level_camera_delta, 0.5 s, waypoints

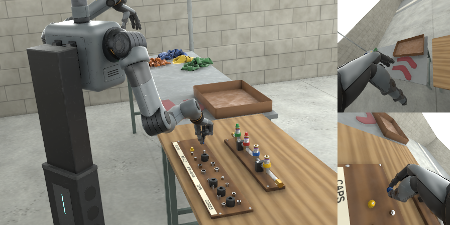R 106 799 1829, 0 100 0, 63 0 78, 0, tips 16 33 124, 24 57 126, 6 44 69, -13 41 61. L -218 310 2187, 0 100 0, -61 0 -79, 96, tips 17 13 122, 29 -106 123, 6 -107 125, -18 -107 121. Base. Camera 841, -2 34 94, 100 7 0

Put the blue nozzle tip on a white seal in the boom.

R630442365500534500499t502506498i499494498m500500500r500500500 L500500499 B500500500
